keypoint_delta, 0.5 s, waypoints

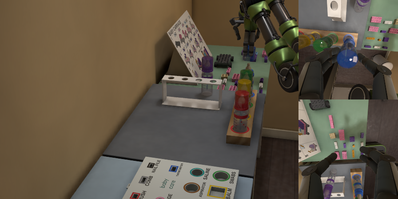R 434 640 1888, -2 100 -2, 96 1 -29, 55, tips 0 -37 145, 12 36 147, -12 36 147. L 378 590 1591, -2 100 2, 30 -1 96, 40, tips 0 29 145, 12 -28 147, -12 -29 147. Base. Camera 831, -2 45 89, 100 5 0

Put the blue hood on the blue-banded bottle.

R499500500497500501505500499t500500500i500501501m500500500 L508509505497500487506500515t500490498i500508498m500509498 B500500500
